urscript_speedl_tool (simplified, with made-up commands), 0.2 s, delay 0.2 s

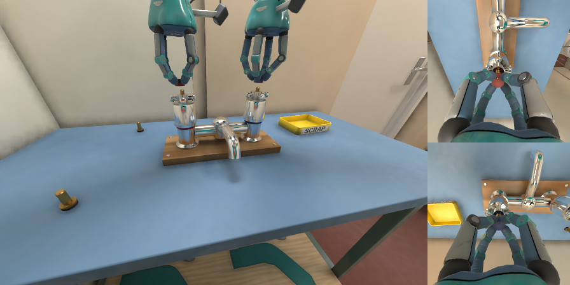R 106 29 364, 1 100 0, -84 1 55, 15, tips 0 -13 122, 13 0 122, 0 15 122, -15 0 122. L -73 32 329, 0 100 0, 83 0 -56, 15, tips 0 13 122, 15 0 122, 0 -15 122, -13 0 122. Base. Camera 214, 0 50 87, 100 0 0

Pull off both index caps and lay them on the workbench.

right: speedl(in_tool([0.118, -0.114, 0.054, 0.00, 0.00, 0.00]), a=5)
right: rq_move(254)
right: set_thumb([0.000, -0.012, 0.015])
right: set_index([0.016, 0.000, 0.024])
right: set_middle([0.000, 0.015, 0.022])
right: set_ring([-0.014, 0.000, 0.022])
left: speedl(in_tool([-0.166, -0.054, 0.066, 0.00, 0.00, 0.00]), a=5)
left: rq_move(255)
left: set_thumb([0.000, 0.000, 0.000])
left: set_index([0.000, 0.000, 0.000])
left: set_middle([0.000, 0.000, 0.000])
left: set_ring([0.000, 0.000, 0.000])
set_base([0.000, 0.000, 0.00])
